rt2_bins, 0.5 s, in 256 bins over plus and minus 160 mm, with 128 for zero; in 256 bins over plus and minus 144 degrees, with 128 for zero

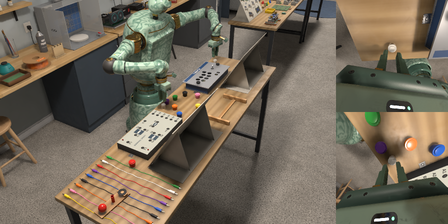R 448 -423 67, 0 0 -100, 97 -25 0, 23. L 443 285 68, -1 0 -100, -26 -96 0, 23. Base. Camera 1375 -1691 1035, -48 68 -56, 83 55 -5

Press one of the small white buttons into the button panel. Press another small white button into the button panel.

0 129 129 114 128 128 128 201 130 127 115 128 128 128 201 128 128 128
